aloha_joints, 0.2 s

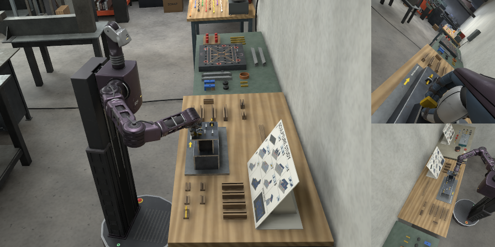R joints 88 56 -95 109 122 -56 -58, 418 -100 226, 0 11 -99, -15 98 11, 14, tips 13 26 104, 20 52 105, 6 53 105, -8 34 54, -18 32 48. Torso joints 770. Base. Camera 805 -1489 1246, -24 80 -56, 97 24 -7
[1.529, 0.974, -1.650, 1.900, 2.126, -0.980, -1.017, 0.17, 0.013, 0.026, 0.104, 0.020, 0.052, 0.105, 0.006, 0.053, 0.105, -0.008, 0.034, 0.054, -0.018, 0.032, 0.048, 0.770, 0.000, 0.000, 0.000]

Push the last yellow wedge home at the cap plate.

[1.571, 0.978, -1.674, 1.905, 2.151, -0.983, -1.016, 0.17, 0.013, 0.026, 0.105, 0.020, 0.052, 0.105, 0.006, 0.052, 0.106, -0.008, 0.034, 0.054, -0.017, 0.032, 0.048, 0.769, 0.000, 0.000, 0.000]
